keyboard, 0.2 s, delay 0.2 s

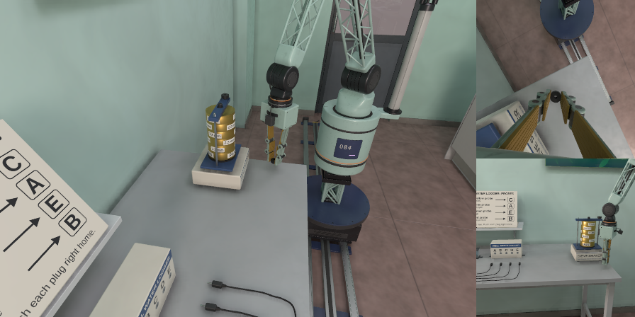R 153 642 975, -1 100 0, 70 0 -72, 27. Base. Camera 701, 0 55 83, 100 0 0

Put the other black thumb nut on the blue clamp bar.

> a17 r40 s11 q15 x15
